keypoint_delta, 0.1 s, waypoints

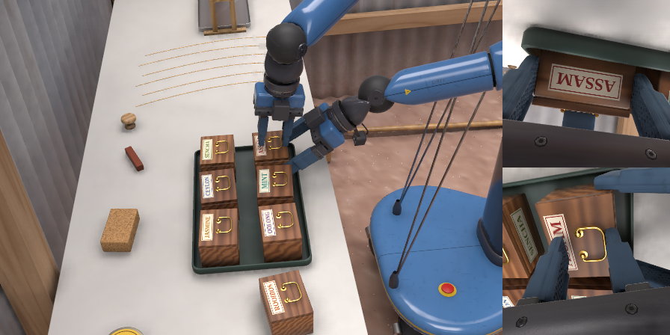R -8 842 1036, -15 99 -1, 99 15 7, 39. L 20 884 1037, -81 58 -6, 7 0 -100, 89. Camera 923, -4 66 75, 100 6 0

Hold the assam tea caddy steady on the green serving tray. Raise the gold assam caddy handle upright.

R498499500503499500494499498 L501500500499500510501500490
